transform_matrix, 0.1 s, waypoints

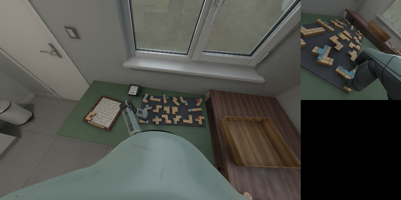R 501 130 56, 0 1 -100, 5 -100 -1, 19, tips 19 30 148, 20 83 150, 8 52 89, -14 48 80. Base. Camera 102 9 941, 57 7 -82, 13 -99 0
matrix: 0.999 0.051 0.000 0.501 0.051 -0.999 0.006 0.130 0.000 -0.006 -1.000 0.056; gripper: 0.019; thumb: 0.019 0.030 0.148; index: 0.020 0.083 0.150; middle: 0.008 0.052 0.089; ring: -0.014 0.048 0.080
base: 0.000 0.000 0.000

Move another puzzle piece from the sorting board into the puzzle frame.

matrix: 1.000 0.018 0.001 0.502 0.018 -1.000 -0.002 0.122 0.001 0.002 -1.000 0.053; gripper: 0.018; thumb: 0.019 0.029 0.148; index: 0.020 0.082 0.150; middle: 0.008 0.053 0.089; ring: -0.014 0.048 0.079
